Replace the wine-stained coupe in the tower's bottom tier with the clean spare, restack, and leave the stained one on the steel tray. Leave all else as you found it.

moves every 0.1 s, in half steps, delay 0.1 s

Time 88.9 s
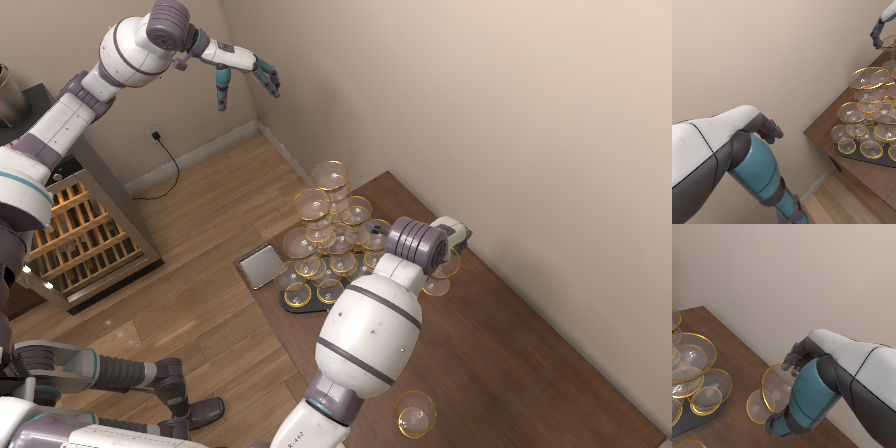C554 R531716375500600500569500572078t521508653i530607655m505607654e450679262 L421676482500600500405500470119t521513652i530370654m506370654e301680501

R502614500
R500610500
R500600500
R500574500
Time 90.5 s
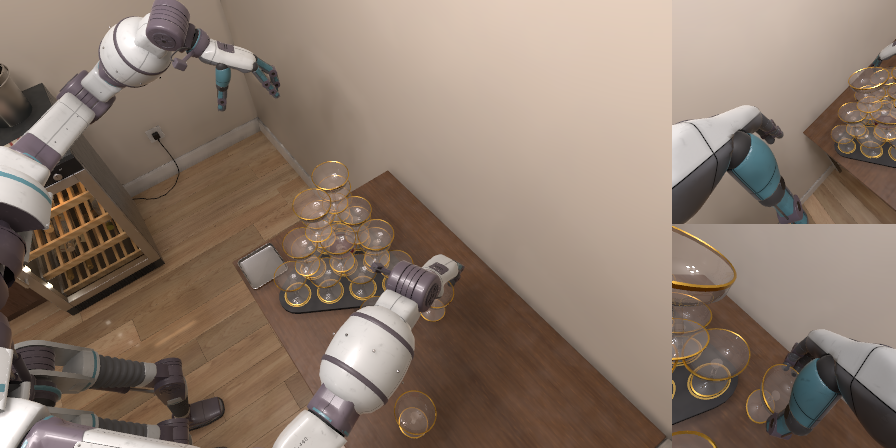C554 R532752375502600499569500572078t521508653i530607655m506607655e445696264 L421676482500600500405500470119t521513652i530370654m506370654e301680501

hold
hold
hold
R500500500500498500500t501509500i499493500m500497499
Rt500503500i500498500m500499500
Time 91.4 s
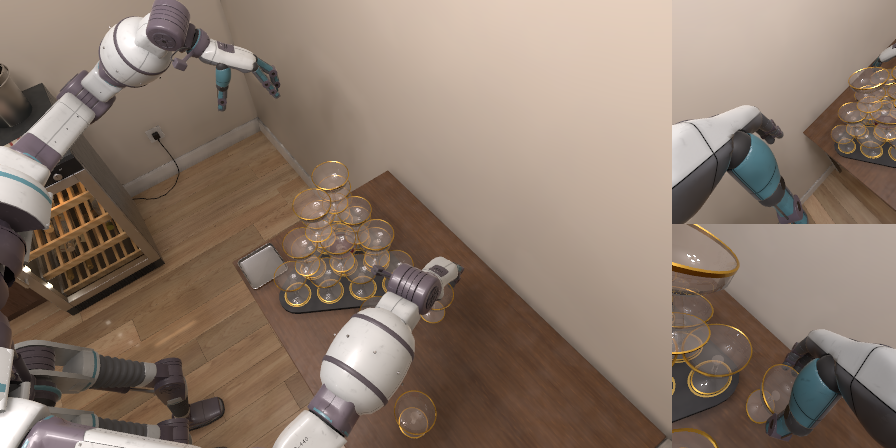C554 R532754375502600499569500573081t521506653i530608655m506608655e445697264 L421676482500600500405500470119t521513652i530370654m506370654e301680501

R500484500t500497500i500503500m500503500
R500468500t500493500i500507500m500508500
R498438500t500489500i500509500m500510500
R498414500t500489500i500510500m500511500
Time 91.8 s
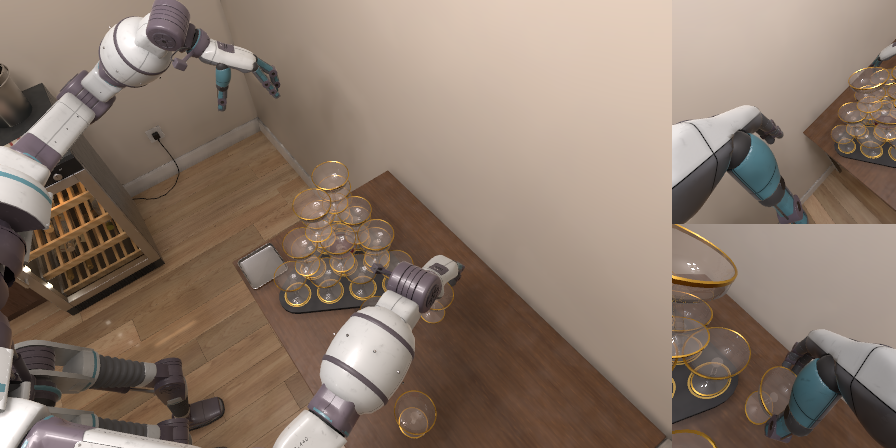C554 R532751375502600499569500573089t521503653i530612655m506612655e445695264 L421676482500600500405500470119t521513652i530370654m506370654e301680501

R496394503i500507500
R492390503t500498500e512458496
R485388506500508500500
R477388509500516500500
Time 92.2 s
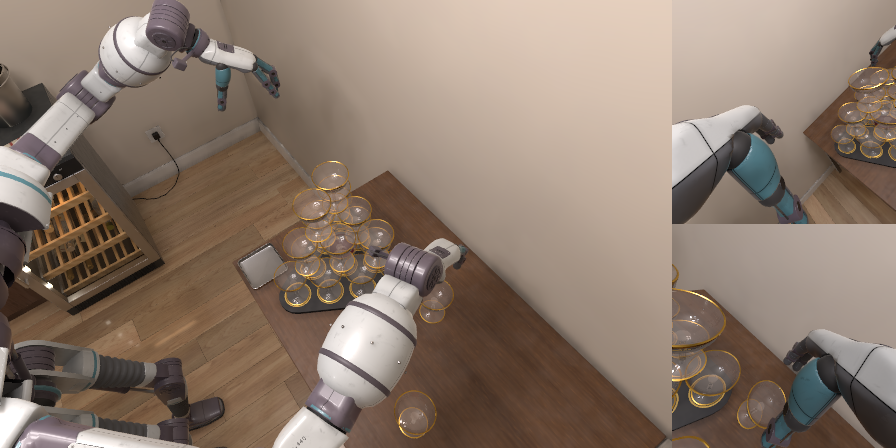C554 R531731375502600499569499573110t521492653i530623655m505622655e448687262 L421676482500600500405500470119t521513652i530370654m506370654e301680501

R468392514500524502500
R460394517500526502500
R449402523500530500500
R441408528500532500500
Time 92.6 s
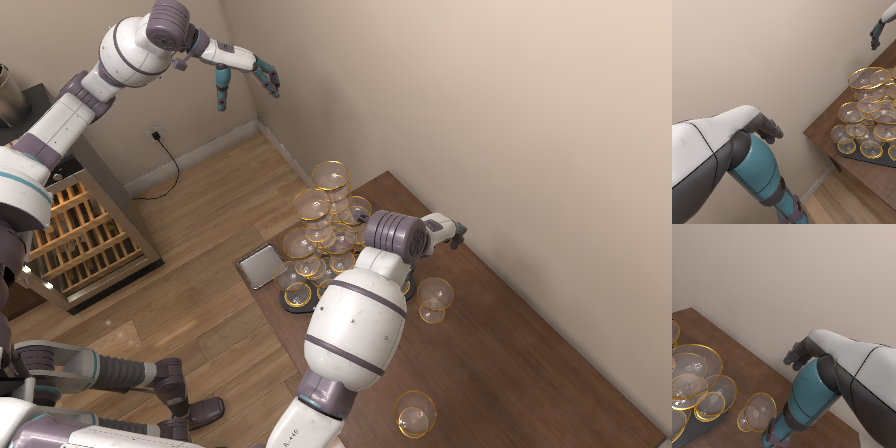C554 R526712377502600499577499564110t521493653i530623655m506623655e450678262 L421676482500600500405500470119t521513652i530370654m506370654e301680501

R430418534500534500500
R420428537500534502500e509470537
R412442540498534502500e508478545
R407450543498534502500
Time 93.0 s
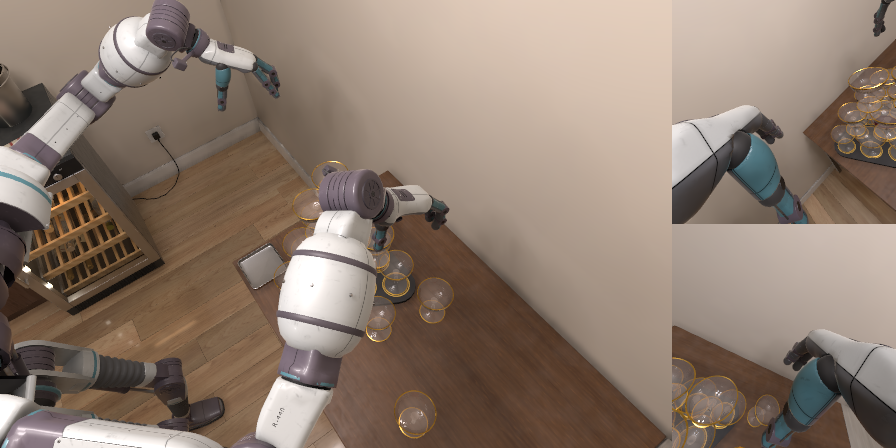C554 R511692384502600500591498542110t521493653i530623655m506623655e452671266 L421676482500600500405500470119t521513652i530370654m506370654e301680501

R403460545498536500500
R399464548500534500500e508456561
R397468548498532502500e507424556
R399468546498532502500e505394554
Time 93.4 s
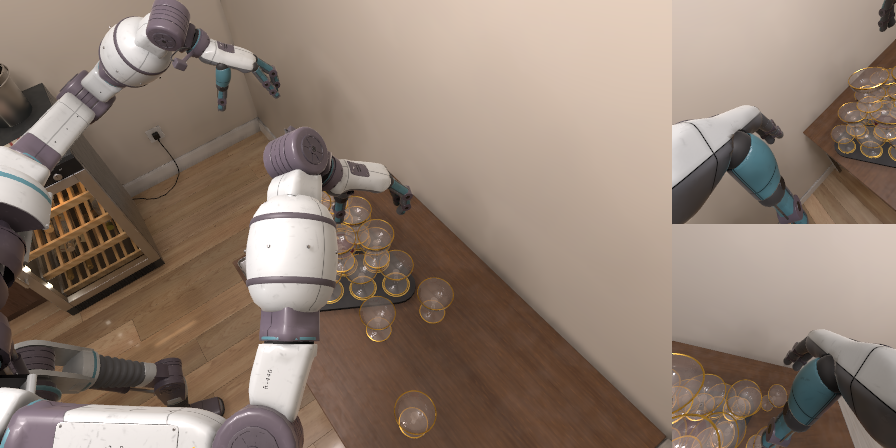C554 R492683392501600501598498518110t521493653i530623655m506623655e453665277 L421676482500600500405500470119t521513652i530370654m506370654e301680501

R399470546498530502500e498380559
R399482546498528502500e492386560
R412508540500522502500e487406556
R430542532498518502500e489436542
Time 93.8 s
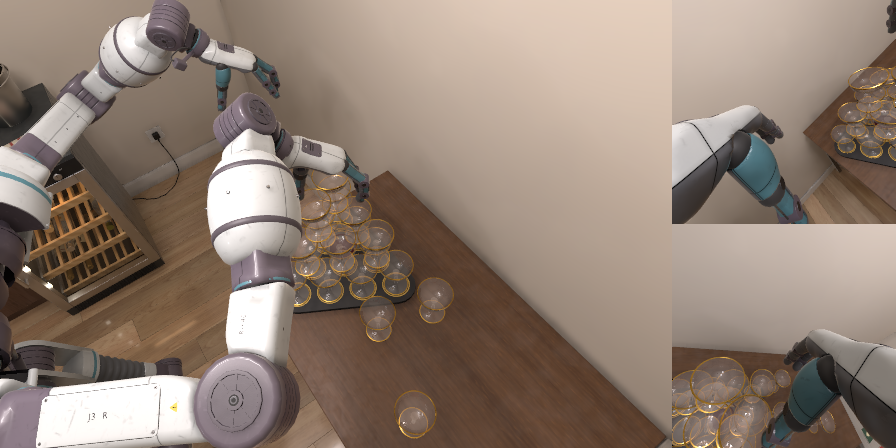C554 R472677401501600500600499497110t521493653i530623655m506623655e453643288 L421676482500600500405500470119t521513652i530370654m506370654e301680501

R462548519e491454523
R487540508e493464509
R500520500e496476499
hold
